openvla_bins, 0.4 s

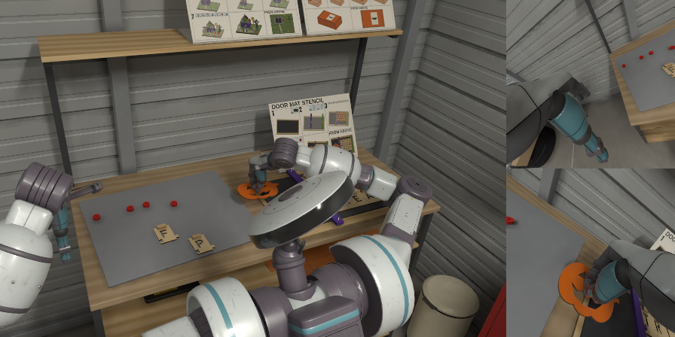R 15 65 1661, -9 80 59, -44 -57 70, 0, tips 23 47 153, 31 60 152, 6 74 156. L -470 169 1041, -6 85 52, 65 43 -62, 119, tips 21 14 152, 30 -130 154, 6 -130 154. Base. Camera 1021, 6 -85 -53

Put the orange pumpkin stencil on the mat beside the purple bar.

201 132 135 129 131 130 0 128 128 128 128 128 128 128 128 128 128 128 128 128 128 128 255 128 128 128 128 128 128 128 128 128 128 128 128
